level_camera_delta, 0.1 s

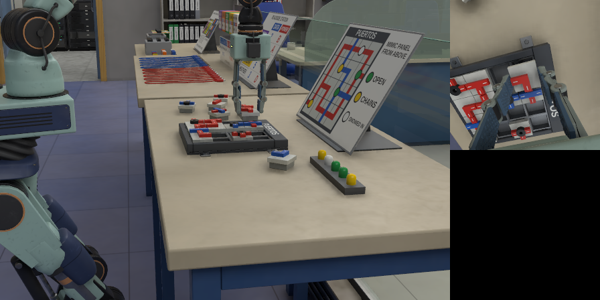R 63 291 1460, -1 100 0, 99 1 16, 46. Base. Camera 1217, 0 27 96, 100 0 0

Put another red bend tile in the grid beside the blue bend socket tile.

R499512500499501500489
